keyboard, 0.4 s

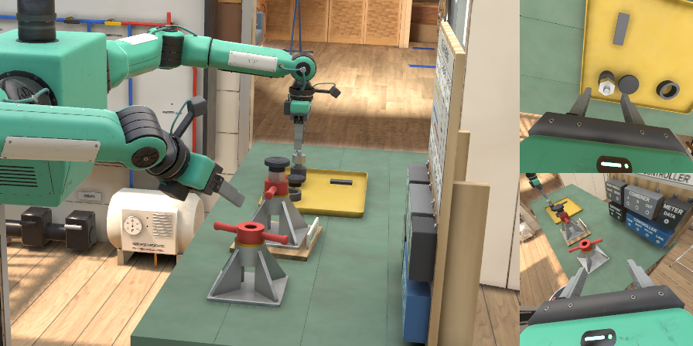R -56 424 1334, 52 58 63, 77 0 -64, 78. L 126 579 2303, -1 100 0, -14 0 -99, 56. Camera 1559, 1 28 96, 100 -3 0

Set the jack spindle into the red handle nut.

L> d3 f29 e1
